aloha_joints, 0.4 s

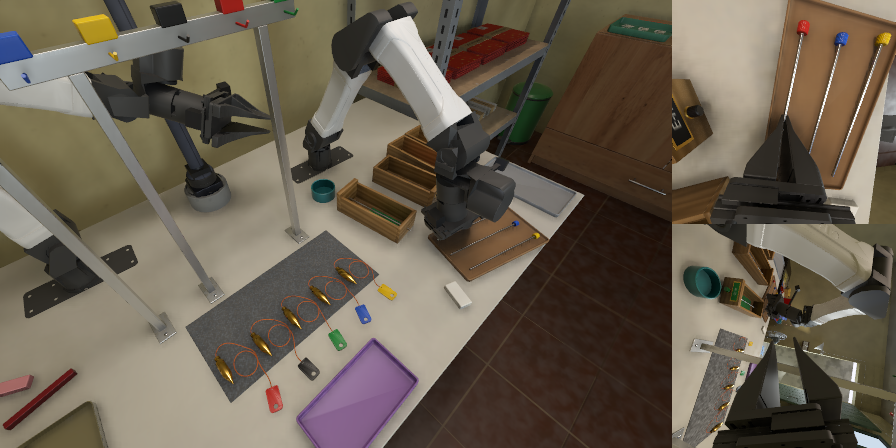R joints 93 -10 128 -5 136 91, 131 130 997, 69 67 -27, 0 38 93, 24. L joints -3 29 97 49 106 -106, 469 408 797, 7 28 -96, 98 -22 1, 3. Camera 650 -97 1301, -54 41 -74, 62 78 -2
[-0.049, 0.508, 1.687, 0.860, 1.851, -1.851, 0.04, 1.620, -0.173, 2.228, -0.080, 2.375, 1.594, 0.33]

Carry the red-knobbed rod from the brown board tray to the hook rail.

[-0.034, 0.459, 1.609, 1.023, 1.843, -1.711, 0.00, 1.602, -0.244, 2.423, -0.185, 2.397, 1.666, 0.33]
